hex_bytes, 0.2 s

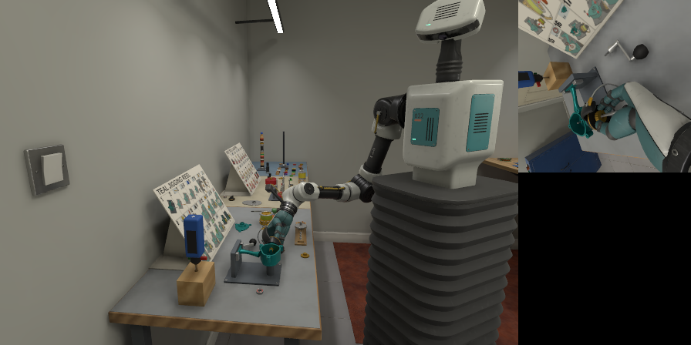R 36 428 910, -7 12 -99, -60 79 13, 18, tips 15 30 124, 24 63 125, 6 64 126, -9 40 64, -21 40 57. Base. Camera 1300, 0 21 98, 100 2 0

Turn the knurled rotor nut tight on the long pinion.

80380E80A8AE7CCD5AF8680081B7FF80480C7FE8008008008018027E080B80E7F0800800800
